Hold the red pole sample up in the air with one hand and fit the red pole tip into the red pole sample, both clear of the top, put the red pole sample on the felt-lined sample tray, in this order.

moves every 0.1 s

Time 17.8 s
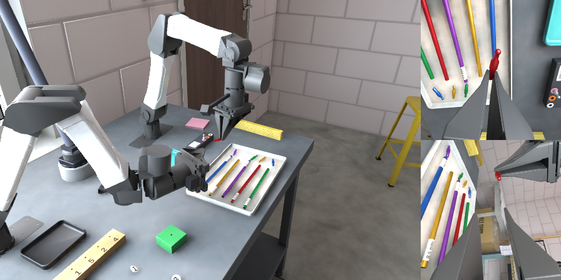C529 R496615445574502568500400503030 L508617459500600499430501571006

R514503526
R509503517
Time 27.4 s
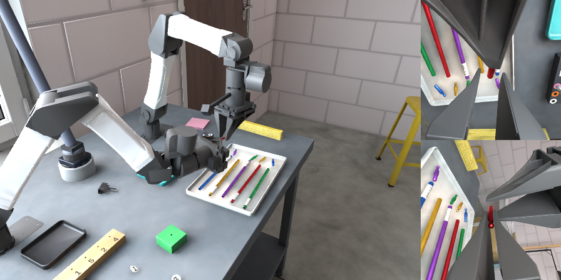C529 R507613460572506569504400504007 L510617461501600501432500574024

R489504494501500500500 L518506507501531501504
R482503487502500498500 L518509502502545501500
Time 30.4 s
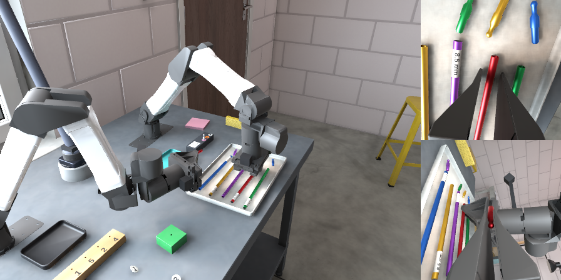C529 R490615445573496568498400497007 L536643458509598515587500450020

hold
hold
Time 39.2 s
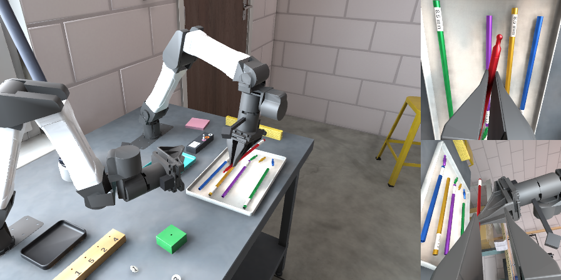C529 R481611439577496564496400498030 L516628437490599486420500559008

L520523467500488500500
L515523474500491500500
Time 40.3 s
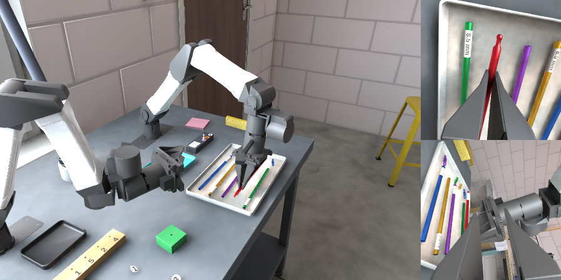C529 R481611439577496564497400498030 L520639428491598485414500551008

L496511499500501500500
L497512499500501501500
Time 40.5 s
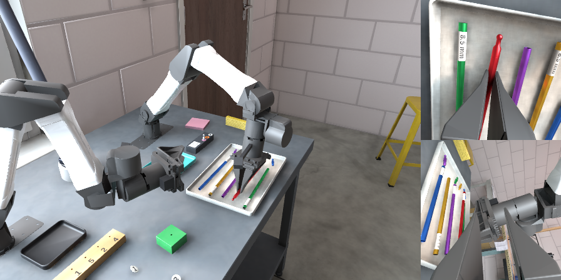C529 R481611439577496564497400498030 L519642428491598485414500552008

L499509498
L498509498
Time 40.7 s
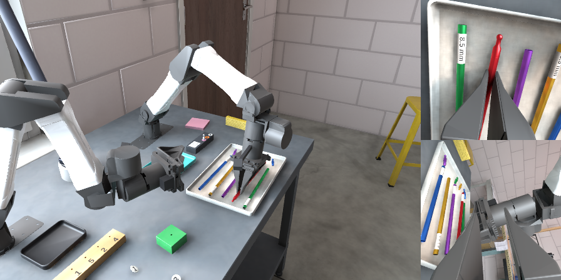C529 R481611439577496564497400498030 L520643428491598485415500552008

L498508500
hold
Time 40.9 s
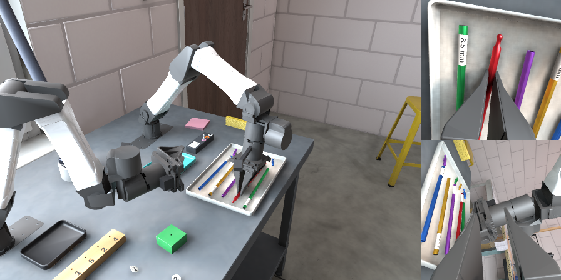C529 R481611439577496564497400498030 L520643428491598485415500552008

hold
L497505500501500501513
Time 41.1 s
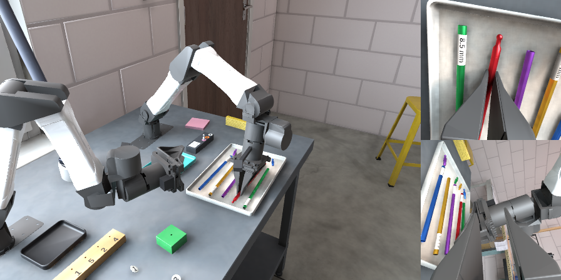C529 R481611439577496564497400498030 L520643428491598485415500552008

hold
hold
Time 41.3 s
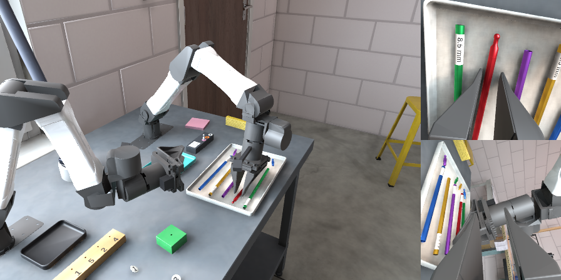C529 R481611439577496564497400498030 L519643428491598485415500552021

hold
L500505499
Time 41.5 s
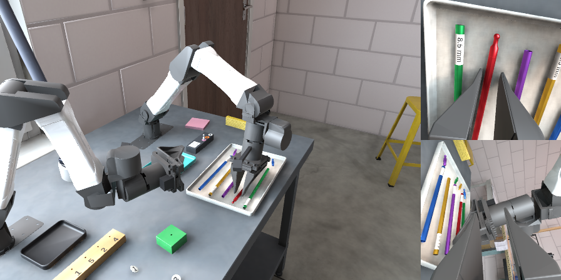C529 R481611439577496564497400498030 L519643428490598485415500552021

L500501499
L500495499
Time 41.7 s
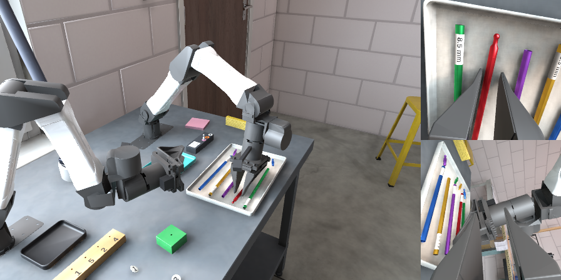C529 R481611439577496564497400498030 L519643428490598485415499552021

L501485499500500500500
L501473499500500499516
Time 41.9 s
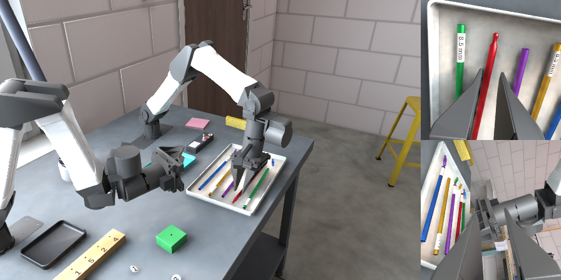C529 R481611439577496564497400498030 L520640428490598485414499552025

L501460500
L501451500499500499505
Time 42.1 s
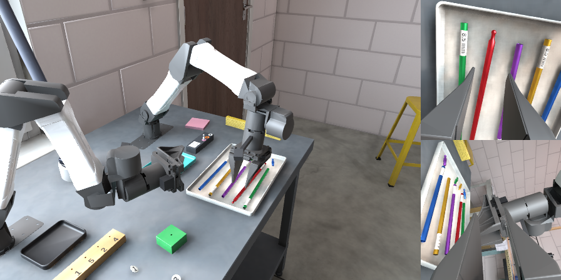C529 R481611439577496564497400498030 L520633429490598486414499552041

L500456499
L500469500
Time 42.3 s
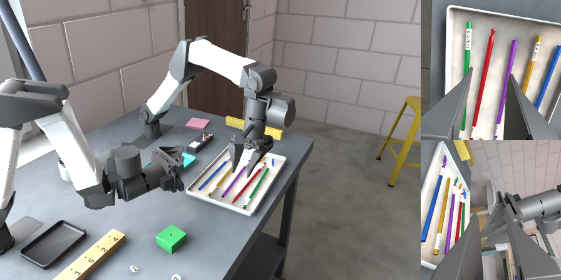C529 R481611439577496564497400498030 L520626428490598485414499552041

L500482501
hold
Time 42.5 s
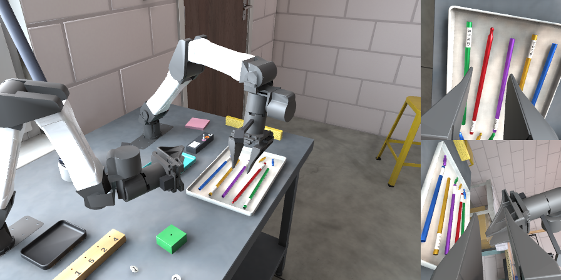C529 R481611439577496564497400498030 L520623428491598485414500552041

hold
hold
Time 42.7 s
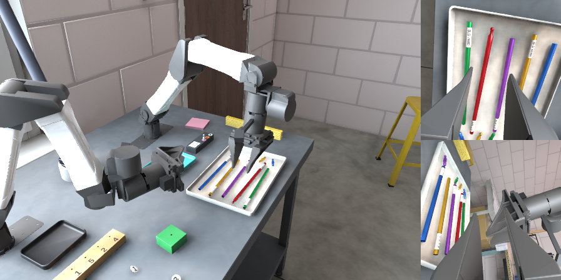C529 R481611439577496564497400498030 L520623428491598485414500552041

hold
hold
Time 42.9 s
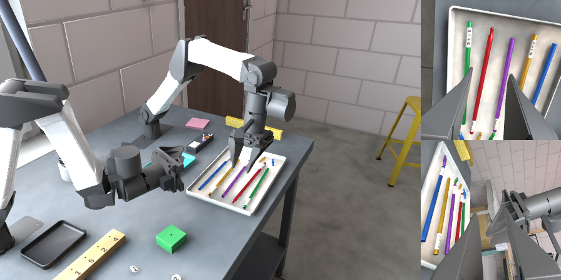C529 R481611439577496564497400498030 L520623428491598485414500552041

hold
hold
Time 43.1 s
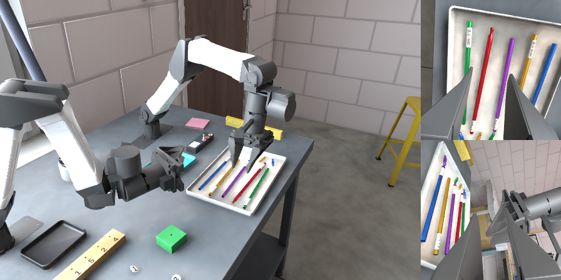C529 R481611439577496564497400498030 L520623428491598485414500552041

hold
hold
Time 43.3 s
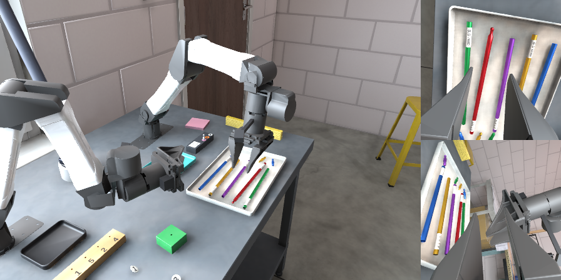C529 R481611439577496564497400498030 L520623428491598485414500552041

done
